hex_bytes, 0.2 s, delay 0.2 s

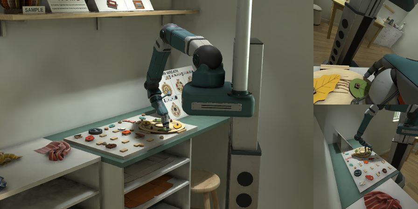R 50 629 2095, 19 98 1, 19 -2 -98, 37, tips 14 10 125, 15 82 125, 6 43 72. Base. Camera 676, 0 24 97, 100 0 0

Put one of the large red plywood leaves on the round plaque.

80480B79A8008008009C2800800800800800800800800800800800800
